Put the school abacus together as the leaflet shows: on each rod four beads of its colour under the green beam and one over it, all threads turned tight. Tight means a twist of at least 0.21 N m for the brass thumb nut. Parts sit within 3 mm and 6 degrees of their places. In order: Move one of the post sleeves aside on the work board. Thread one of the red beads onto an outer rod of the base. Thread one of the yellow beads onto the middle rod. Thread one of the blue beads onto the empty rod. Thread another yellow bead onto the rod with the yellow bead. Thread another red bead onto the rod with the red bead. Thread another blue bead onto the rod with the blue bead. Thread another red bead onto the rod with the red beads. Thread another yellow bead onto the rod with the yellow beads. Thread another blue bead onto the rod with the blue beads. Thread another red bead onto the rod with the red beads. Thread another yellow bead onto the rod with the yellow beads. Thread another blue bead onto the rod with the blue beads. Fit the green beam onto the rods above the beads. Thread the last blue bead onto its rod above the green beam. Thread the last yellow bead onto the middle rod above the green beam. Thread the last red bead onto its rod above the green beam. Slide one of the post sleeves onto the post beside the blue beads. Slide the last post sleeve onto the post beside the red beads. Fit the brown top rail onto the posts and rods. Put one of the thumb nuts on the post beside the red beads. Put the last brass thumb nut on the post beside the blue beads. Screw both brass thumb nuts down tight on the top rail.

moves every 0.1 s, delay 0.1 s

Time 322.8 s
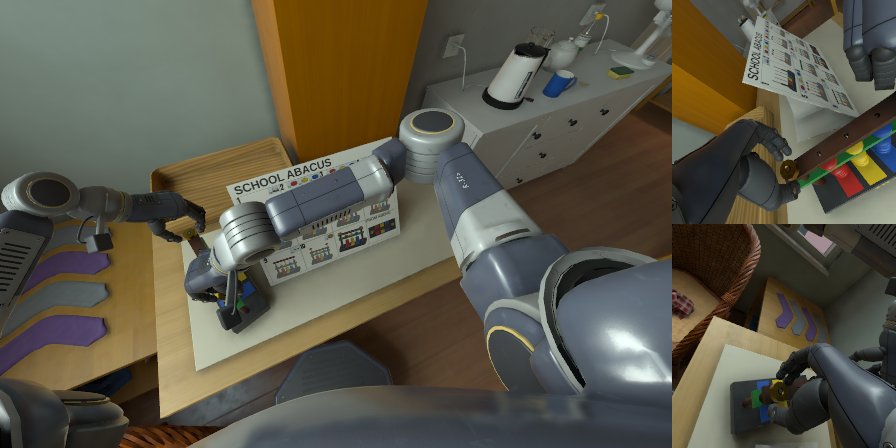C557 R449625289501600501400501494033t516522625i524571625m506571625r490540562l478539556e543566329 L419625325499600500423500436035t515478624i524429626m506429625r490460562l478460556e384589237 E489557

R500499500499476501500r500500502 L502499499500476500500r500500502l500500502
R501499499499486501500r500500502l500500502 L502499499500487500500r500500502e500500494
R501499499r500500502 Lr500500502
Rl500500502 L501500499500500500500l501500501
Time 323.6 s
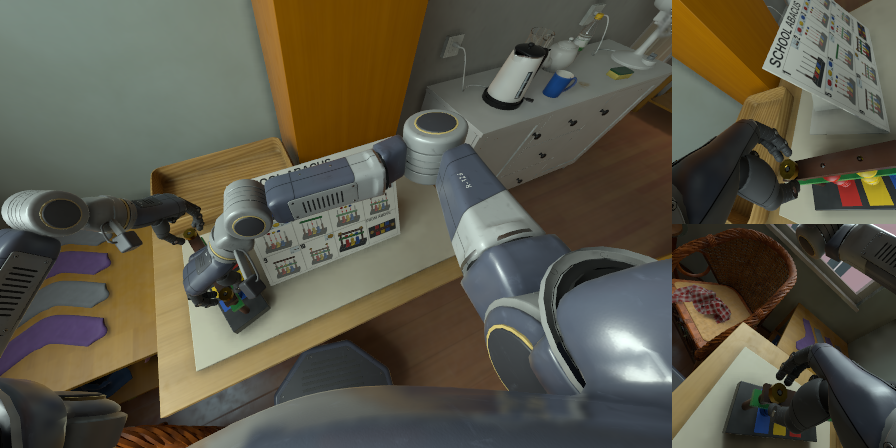C557 R449625289500600500408500460028t516525625i524568625m507569625r490540566l479539560e544567330 L419625325500600500449500414029t515476624i523432626m506431625r490460566l479461559e385590231 E489557

R501500499500508500500t499500500i500495500m500495500 L501500500500508500500t500499500i500506500m500505500
R501501499500514500500t500502499i500498499m500499499 L501500499500514500500t500495498i500503499m500502499
R502501500500523500500t501511497i499495499m499496498r500501499l500500499 L501501499500523500500t500486496i499505498m500505498r500500498l500500498
R503501500500531499500t502520495i498492498m499493497r500500497l501500497e495502499 L501500499500531500500t501478493i499508497m499509496r500500497
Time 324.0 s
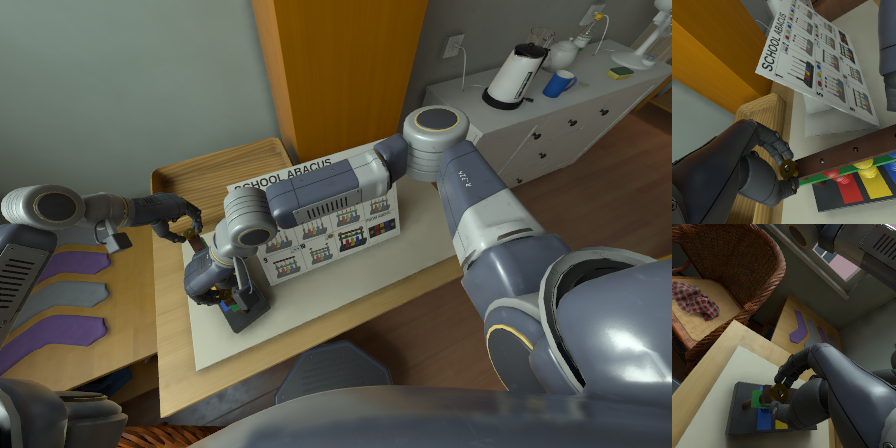C557 R449625289500600500403500475022t515528625i524564625m507566625r490540566l479539560e544565330 L419625325500600500436500423022t516472624i524436626m506436625r490460566l479461560e385590233 E489557

R502500500500537500500t503523493i498489497m499489496 L502500499500537500500t501481494r500500497l501500497
R501500500500542500500t503520493i498488496r500500497l501501497 L502500500500542500500t500483495m500508497r500500497e497487536
R501500500500546500500r500500497l501500497 L502499500500545500500t500486496i499507498m500507497r500500497l501499497
R501499500501548500500m500489496r500500497l500500498e460509487 L502499500500547501500t500483495m500507497r500500497
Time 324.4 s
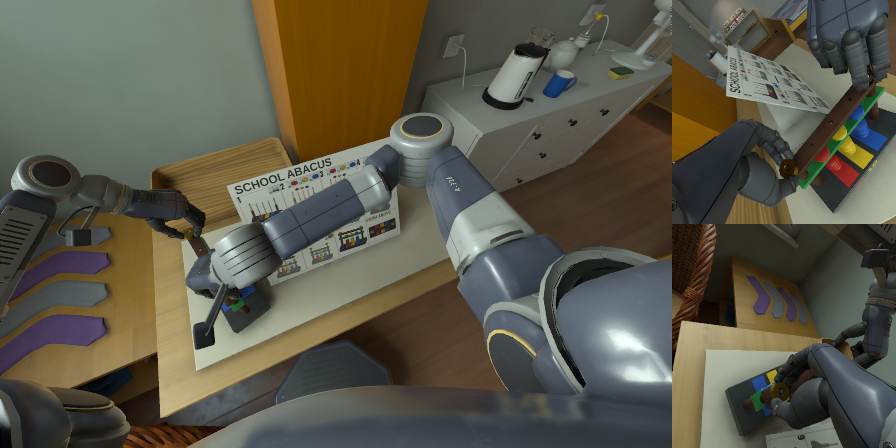C557 R449625289501600500405501532019t515531624i524564625m506566625r490540562l479540556e539568329 L419625325500600500404500471019t516471624i524436625m506436625r490460562l479461556e384586244 E489557

R501499500501545500500r500500497l500500498 L502499500501545500500t500481494i498508498m500508497r500500497l500500498
R501499501501538500500t502519494i498490497m500491497r500501497l500500498e465507484 L502499499500538500500t500480493i498509497m500509496r500500497l500500498
R502499500500528500500t502515496i498493498m500494498l500501498 L502499499500527501500l500500498
R502499500500514500500t502516495i498492498m500493497r500501498l500501498 L502499500500513501500r500499498l500499498
